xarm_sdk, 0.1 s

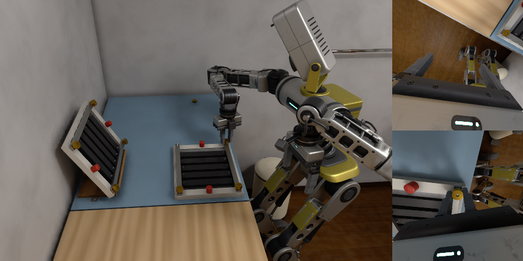R 305 -169 48, 0 0 -100, -100 -9 0, 24. L 300 299 222, 0 0 -100, -7 -100 0, 110. Base. Camera 805 870 818, -28 -80 -53, -94 33 0
right.set_servo_cartesian([304.6, -169.0, 47.6, -180.0, 0.0, -84.9])
right.set_gripper_position(189)
left.set_servo_cartesian([300.0, 299.4, 222.1, 180.0, -0.2, -3.9])
left.set_gripper_position(850)
base.move(0.0, 0.0, 0.0)

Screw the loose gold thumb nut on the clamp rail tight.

right.set_servo_cartesian([304.6, -169.0, 47.7, -180.0, 0.0, -86.2])
right.set_gripper_position(128)
left.set_servo_cartesian([300.0, 299.4, 222.2, 179.9, -0.2, -3.9])
